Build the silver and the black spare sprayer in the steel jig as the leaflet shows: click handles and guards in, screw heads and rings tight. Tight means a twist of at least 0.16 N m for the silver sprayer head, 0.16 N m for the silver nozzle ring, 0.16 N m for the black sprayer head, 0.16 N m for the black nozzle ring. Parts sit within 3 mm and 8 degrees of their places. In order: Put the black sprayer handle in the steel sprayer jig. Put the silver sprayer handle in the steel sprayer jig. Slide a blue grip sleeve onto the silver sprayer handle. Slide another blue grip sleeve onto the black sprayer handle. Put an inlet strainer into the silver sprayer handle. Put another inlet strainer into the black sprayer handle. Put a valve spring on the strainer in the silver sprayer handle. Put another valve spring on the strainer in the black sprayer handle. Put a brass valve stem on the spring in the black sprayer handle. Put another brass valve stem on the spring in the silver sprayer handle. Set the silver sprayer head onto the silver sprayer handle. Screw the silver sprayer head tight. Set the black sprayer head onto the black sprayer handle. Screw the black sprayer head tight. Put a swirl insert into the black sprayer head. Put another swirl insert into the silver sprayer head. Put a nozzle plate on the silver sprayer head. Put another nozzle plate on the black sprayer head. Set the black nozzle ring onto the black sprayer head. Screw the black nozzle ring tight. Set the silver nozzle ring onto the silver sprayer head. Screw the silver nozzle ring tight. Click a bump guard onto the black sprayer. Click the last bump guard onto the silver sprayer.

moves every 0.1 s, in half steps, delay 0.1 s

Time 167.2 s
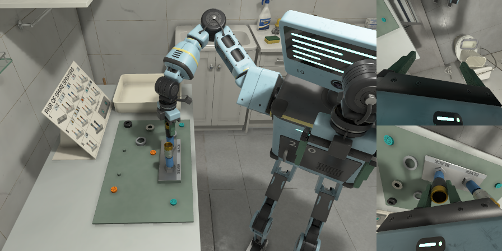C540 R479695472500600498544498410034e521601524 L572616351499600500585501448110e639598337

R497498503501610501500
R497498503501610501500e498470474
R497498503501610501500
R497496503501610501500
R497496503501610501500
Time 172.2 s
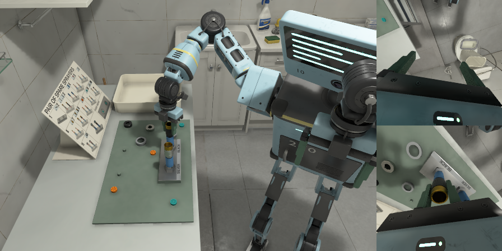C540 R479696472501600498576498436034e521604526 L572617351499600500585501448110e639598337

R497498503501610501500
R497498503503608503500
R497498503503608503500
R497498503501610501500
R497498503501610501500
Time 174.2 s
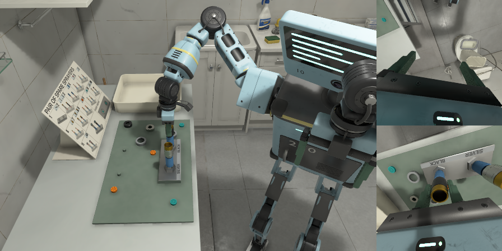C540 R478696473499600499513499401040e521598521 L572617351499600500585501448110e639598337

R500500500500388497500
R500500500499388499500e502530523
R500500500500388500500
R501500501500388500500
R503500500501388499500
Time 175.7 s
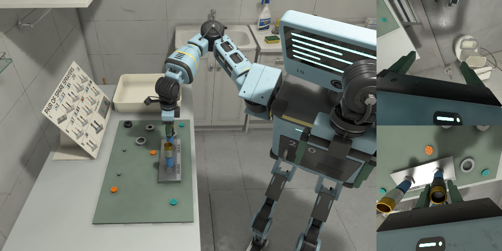C540 R478696473499600499500501600040e522615532 L572616351499600500585501448110e639598337

R501500501500564500500
R500500503500606500500
R500500503500614500500e499486493
R500500503500614500495
R500500503500614500500
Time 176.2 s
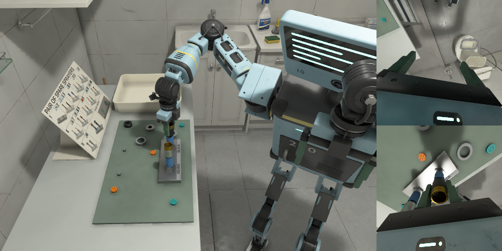C540 R478696472499600499552501586034e521613531 L572617351499600500585501448110e639598337

R500500503500614500500
R499500501500614500500
R499500501501614501500e500484492
R499500501500614503500
R499500501500614503500
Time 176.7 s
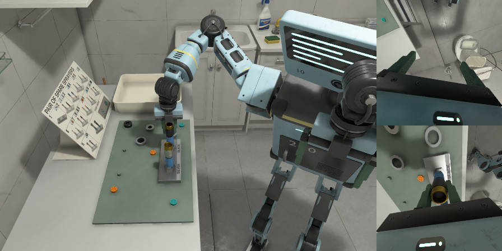C540 R479696472500600499600500509034e521608529 L572617351499600500585501448110e639598337

R499500501501612501500
R497500503500612503500
R496498501500612503500
R496498501501612501500
R496498501501612501500e499476482
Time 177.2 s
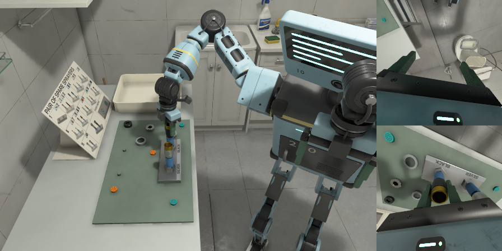C540 R479696472501600498549498413034e521602525 L572617351499600500585501448110e639598337

R496498501503614503500
R496498501503612503500
R494498503503612503500
R494498503503612503500
R496498504503612503500
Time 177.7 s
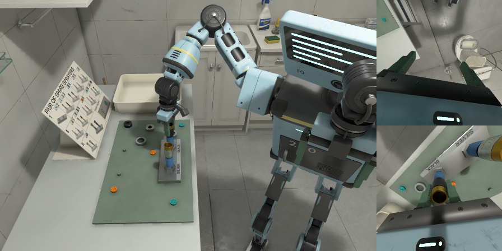C540 R479696472501600498449499414034e521595519 L572616351499600500585501448110e639598337

R496498504501604501500
R496498504501566501500
R496498504503524503500
hold
hold
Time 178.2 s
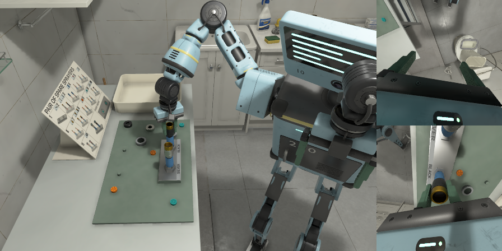C540 R479696472500600498409500459034e520589512 L572617351499600500585501448110e639598337

R496498504501454501510
R496498504501408501506
R499500501503388500500
R501500501503388500500
R501500499501388499500
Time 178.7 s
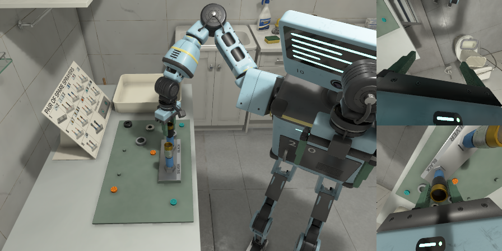C540 R478696473500600499443499418040e521594517 L572616351499600500585501448110e639598337

R501500499501388499500
R500500500500390500500
R501502501500388500500
R501502501501388499500
R500500500501388499500
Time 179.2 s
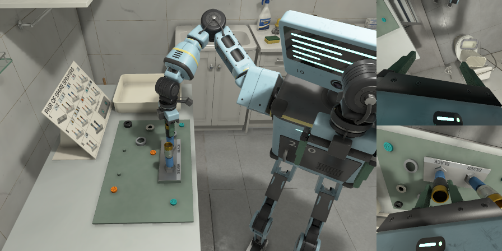C540 R478696473499600499552499414040e521601524 L572616351499600500585501448110e639598337

R499500499501388499500e498528518
R500500500501390499500
R500500500501390499500
R500500500500388500500
R500500500499388499500
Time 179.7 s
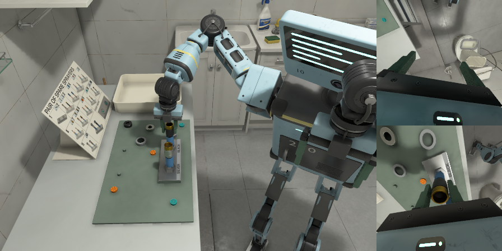C540 R478696473500600499600500501040e521608528 L572616351499600500585501448110e639598337

R501502501501388499500e500522511
R500502500501388499500
R500500500500390500500
R500500500500390500500
R500500500500388500500e501520510
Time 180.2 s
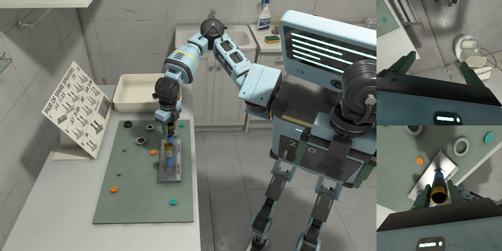C540 R478696473499600499550501587040e521613531 L572617351499600500585501448110e639598337

R500500500501388499500
R500500500501404499490
R500500500500480500500
R500500500499564501500e501494499
R500500503500606500500
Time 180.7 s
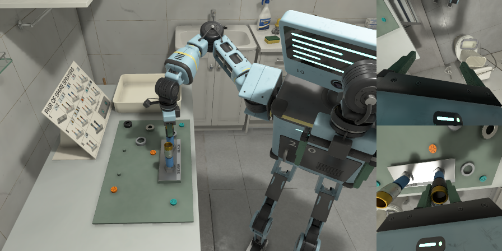C540 R478696472499600499485501599034e521616532 L572617351499600500585501448110e639598337

R500500503500612500500
R500500503500612500495
R500500503500614500500e502486493
R499500501501614501500
R499500501501612501500
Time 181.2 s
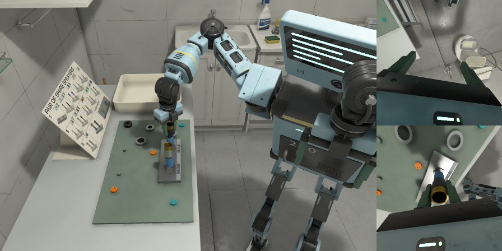C540 R478696472500600499582501557034e521612531 L572617351499600500585501448110e639598337

R499500501500612503500
R499500501500612503500e502482493
R499498501500612503500
R499498501500612503500
R497498503500612503500
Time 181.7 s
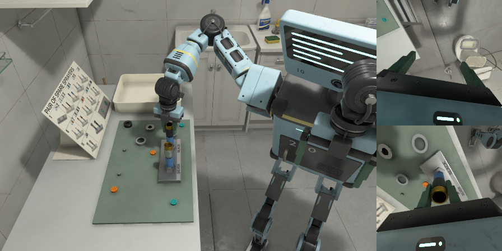C540 R479696472500600499590499457034e521607528 L572616351499600500585501448110e639597337

R496498501500612503500
R496498501501612501500
R497498503501612501500
R497498503500612503500e502476482
R496498501503612503500
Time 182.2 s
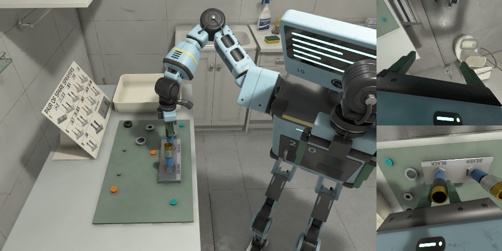C540 R479696472501600498509498400034e521600523 L572617351499600500585501448110e639598337

R496498501501612501500
R497498503500612503500
R497498503501612501500
R496498504501604501500
R497498503501566501500
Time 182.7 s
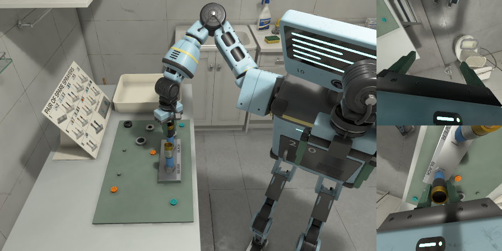C540 R479696472500600498419499441034e520593516 L572617351499600500585501448110e639598337

R497498503501524501500
hold
hold
R497498503501454501510
R497498503501408501507
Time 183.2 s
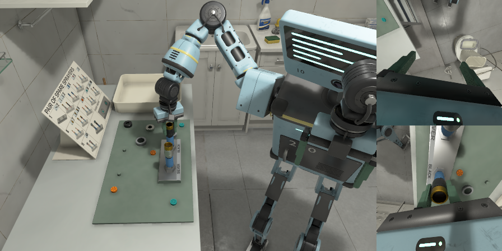C540 R479697472500600499410500456034e520590513 L572617351499600500585501448110e639598337

R499498501501388499500
R501500501501388499500
R500502500500388500500
R500500500500388500500
R500500500501388499500
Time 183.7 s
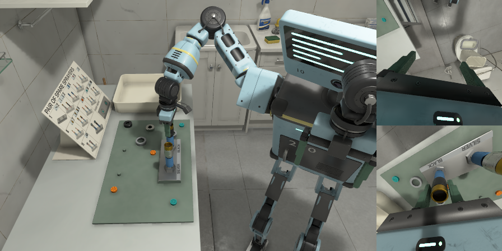C540 R478696473499600498492498400041e521598521 L572617351499600500585501448110e639598337

R500500500501388499500
R500500500501390499500e501530521
R500500500500388500500
R500502500500388500500
R501502501501388499500
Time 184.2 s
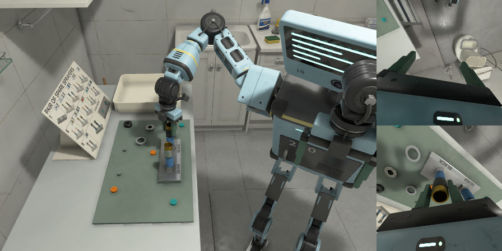C540 R478696473499600499582500443041e521605527 L572617351499600500585501448110e639598337

R501500499501388499500
R500500500501390499500
R500500500500388500500e501524513
R500500500500388500500
R500500500500388500500
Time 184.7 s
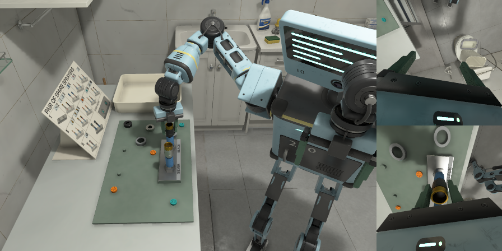C540 R478696473499600499591501541041e521610530 L572616351499600500585501448110e639598337

R501500501501388499500
R500500500501388499500e500520508
R500500500500388497500
R500500500499388499500
R500500500500404500489
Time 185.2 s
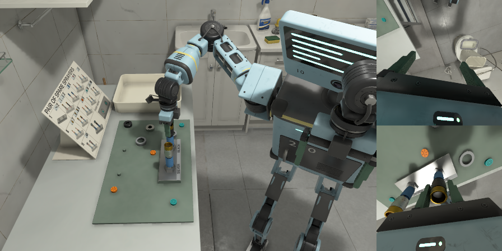C540 R478696473500600499520501598041e521615532 L572617351499600500585501448110e639598337

R500500500500480500500
R501502501500562500500e499498499
R500502503500602500500
R500502503500610500500
R500500503501610501495
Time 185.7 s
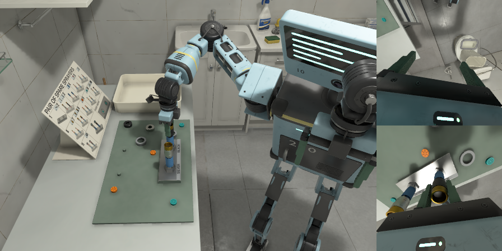C540 R478696472500600499532501595034e521615532 L572616351499600500585501448110e639597337

R500500503501612501500
R500500503500612500500e502486493
R499500501501610501500
R499500501501610501500
R499500501501610501500
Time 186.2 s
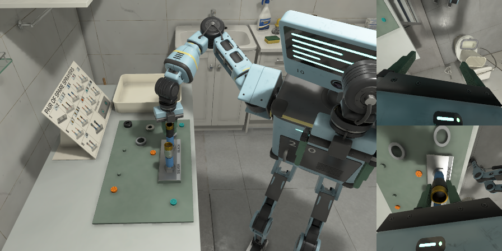C540 R478696472500600499597500522034e521611530 L572617351499600500585501448110e639598337

R499500501501610501500e499482490
R499500501500608503500
R497500503501610501500
R497500503501610501500
R497500503503610503500
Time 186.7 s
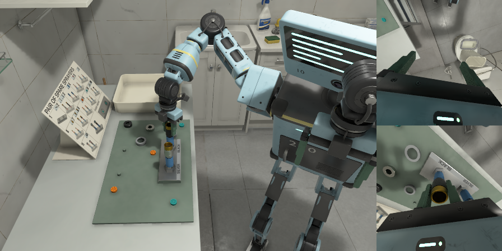C540 R479696472501600498570498429034e521605527 L572616351499600500585501448110e639598337

R497500503501608501500e499478484
R497500503501608501500
R497500503503610503500
R497500503503610503500
R497500503501606501500
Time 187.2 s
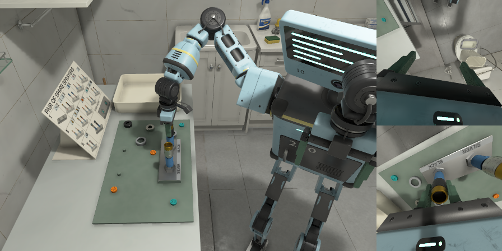C540 R479696472500600498486498401034e521599522 L572616351499600500585501448110e639598337

R497498503501594501500
R497498503501580501500
R499500501500560500500
R500500500500544500500
R499500499500526500500
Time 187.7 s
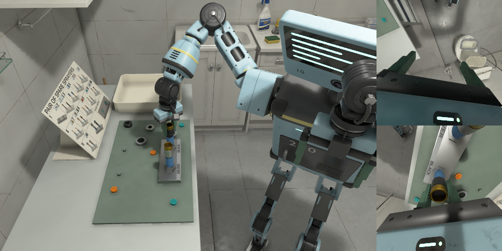C540 R478697473500600499419500442035e520592516 L572616351499600500585501448110e639598337

Re500502503
R499500499499504501504
hold
hold
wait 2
R499498499499514501500
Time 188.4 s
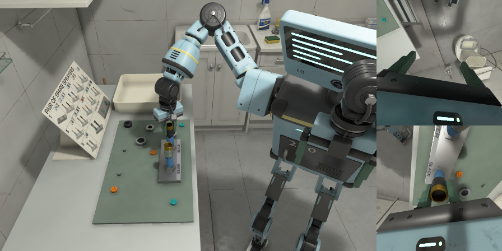C540 R478697473500600499414500448034e520592515 L572616351499600500585501448110e639598337

R499498499499526501500
R499498499499522501500
hold
R499500499500506500500
hold
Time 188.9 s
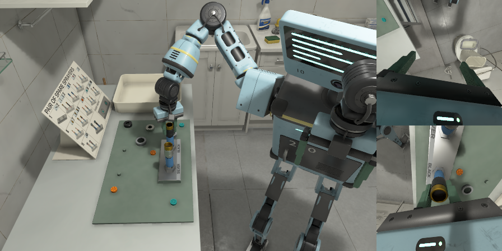C540 R478697473500600499409499458034e520591515 L572616351499600500585501448110e639598337

hold
R499500499500504500518
hold
hold
hold
hold
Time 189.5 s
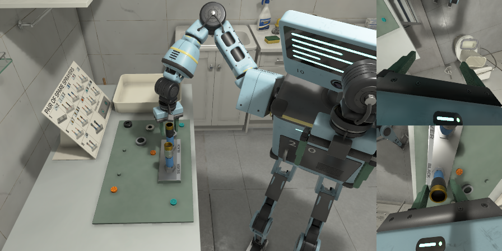C540 R478697473500600499408499460052e520591514 L572617351499600500585501448110e639598337

hold
R501488499500496500500
R501474499500492500500
R500468500500490500500e520506522
R500468500500488500500e520518533
R497466500499486499500e517524536
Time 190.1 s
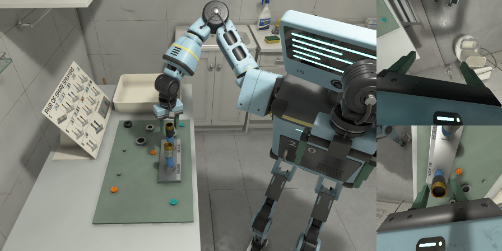C540 R478693473500600499410499456052e523591516 L572617351499600500585501448110e639598337

R494464500500486500500e513526532
R492468497500488500500e508518520
R487474495500490500494
R482478495500490500500
R479482495500490500500
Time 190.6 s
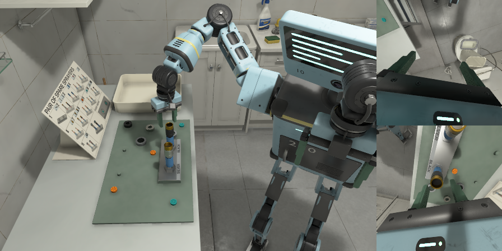C540 R476683472499600499416499445046e526596523 L572617351499600500585501448110e639598337

R480486496499490499500
R480492496500492500500
R476496495500492500500
R471504495500488500500
R461520493500482500500
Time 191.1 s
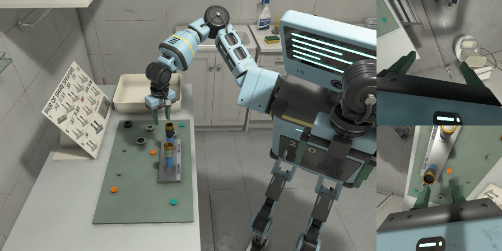C540 R471680471500600499421499439046e522598522 L572616351499600500585501448110e639598337

R454542491500476500500
R456570491500470500500
R465590494500466500500
R479590498500466500500
R490580501501470501500
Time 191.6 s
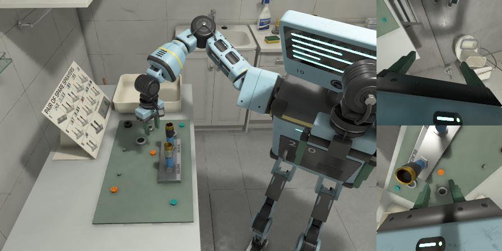C540 R460694469500600498438499421046e510607519 L572617351499600500585501448110e639598337

R496558501500478503500
R500540500499486501500
R500530500500490500500
R501526501500490500500
R500526500500490500500
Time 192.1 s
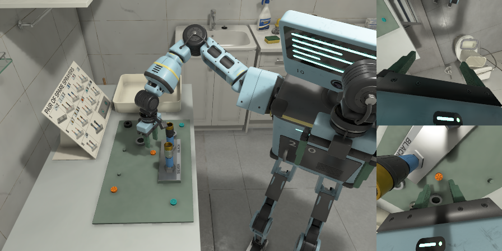C540 R459709469500600498455498411046e504614518 L572616351499600500585501448110e639598337

R500526500500492500500
R500526500500492500500
R500526500500490500500
R500526500500490500500
R501524501500492500500
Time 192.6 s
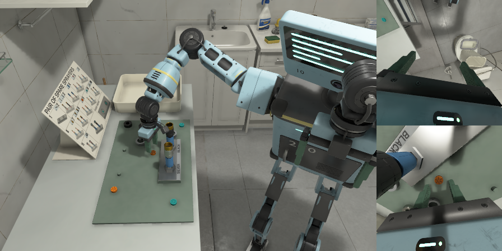C540 R459716468500600498463498407046e501617517 L572616351499600500585501448110e639598337

hold
R500504500
hold
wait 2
R500508500500498500500
R500516500
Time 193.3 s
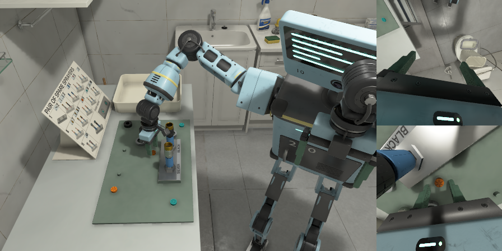C540 R459719469500600498466498406046e500618516 L572617351499600500585501448110e639598337

R500520500500498500500
R499516501
hold
R500502500
R501500499500500500475
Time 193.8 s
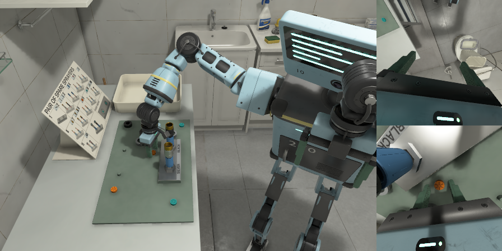C540 R459723469500600497467498406046e499620515 L572617351499600500585501448110e639598337

hold
hold
hold
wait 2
R500490500500498500500
R500480500
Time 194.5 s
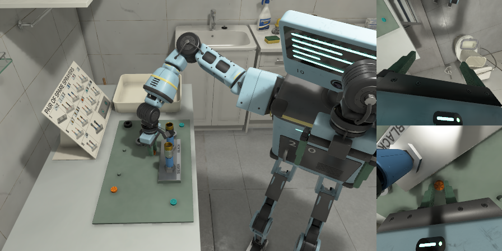C540 R459723469500600497467498406023e499620515 L572616351499600500585501448110e639598337

R500470500500498500500
R500462500500496500500
R501442499500494500500
R503420500500492500500e530472518
R510406502500490500500e537470523
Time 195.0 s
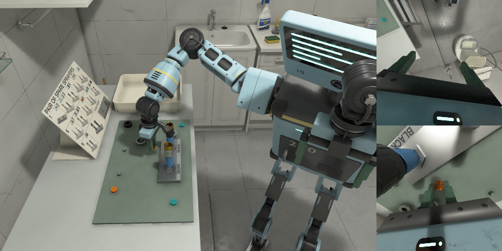C540 R459713469500600498471498404023e503616517 L572617351499600500585501448110e639598337

R514402501500488500500
R521404502500488500500
R528408504501490499500
R541416506501490499500
R551432508499492499500
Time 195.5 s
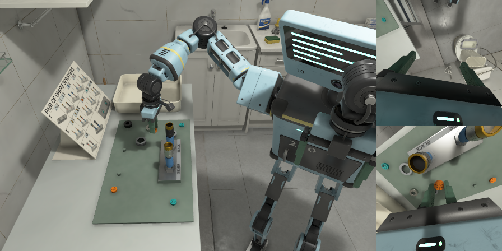C540 R463688470500600498481498402023e514606522 L572617351499600500585501448110e639598337

R552458509499492499500
R548484511500494500500
R538502509500496500500
R527512505500496500500
R514516503
